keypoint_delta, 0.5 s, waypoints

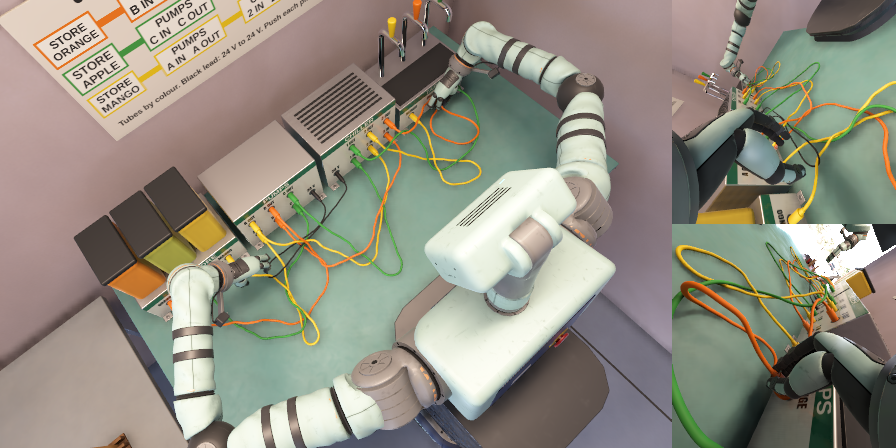R 185 1054 797, -8 99 8, -77 -1 -63, 9, tips 15 27 105, 18 47 106, 4 51 105. L -285 957 285, -7 99 10, -77 1 -63, 39, tips 12 -13 104, 18 -65 105, 4 -65 105. Base. Camera 1104, -10 92 39, 99 10 0

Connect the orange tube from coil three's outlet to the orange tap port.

R492500509493500497507500507t505543474i497473483m501485492 L500500500496501498503500503t501499500i500500500m500500500 B500500500
